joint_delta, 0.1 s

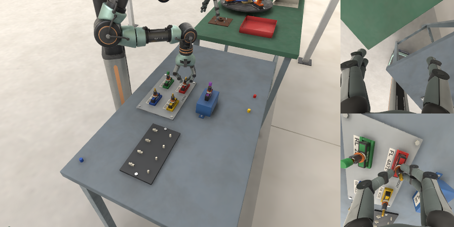R joints -38 6 126 5 -87 19, 208 -255 885, 0 0 -100, 96 -27 -1, 15, tips 0 -16 145, 12 15 146, -12 17 147. L joints 19 4 93 4 -111 108, 509 258 994, 0 0 -100, 31 -95 0, 126, tips 0 75 145, 12 -74 147, -12 -74 147. Torso joints 885. Base. Camera -38 -1091 1512, 15 70 -70, 98 -21 0

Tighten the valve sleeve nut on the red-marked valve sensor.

R500501500501500501505t500499500i500505501m500501500 B500500500
